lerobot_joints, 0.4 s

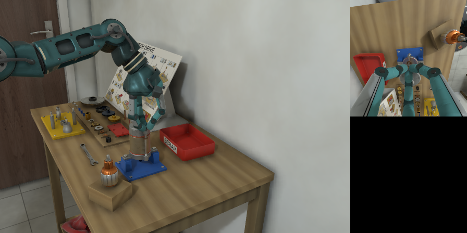R joints -5 22 79 -29 -70 -133, 564 -5 152, 4 0 -100, -78 62 -3, 5, tips 0 -12 152, 9 5 152, -9 5 151. Torso joints 835. Base. Camera 187 -659 494, 54 75 -39, 81 -58 2
{"j1.pos": -5.3, "j2.pos": 21.6, "j3.pos": 79.2, "j4.pos": -28.7, "j5.pos": -69.8, "j6.pos": -133.0, "grip.pos": 3, "thumb_x.pos": 0.0, "thumb_y.pos": -11.7, "thumb_z.pos": 151.7, "index_x.pos": 9.3, "index_y.pos": 5.4, "index_z.pos": 151.6, "middle_x.pos": -8.7, "middle_y.pos": 5.0, "middle_z.pos": 151.1, "t1.pos": 835.1, "forward.pos": 0.0, "left.pos": 0.0, "turn_left.pos": 0.0}

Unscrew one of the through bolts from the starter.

{"j1.pos": -1.2, "j2.pos": 18.6, "j3.pos": 85.2, "j4.pos": -9.6, "j5.pos": -61.9, "j6.pos": -165.6, "grip.pos": 1, "thumb_x.pos": 0.0, "thumb_y.pos": -12.7, "thumb_z.pos": 151.7, "index_x.pos": 10.3, "index_y.pos": 5.4, "index_z.pos": 151.6, "middle_x.pos": -8.8, "middle_y.pos": 5.1, "middle_z.pos": 150.2, "t1.pos": 835.1, "forward.pos": 0.0, "left.pos": 0.0, "turn_left.pos": 0.0}
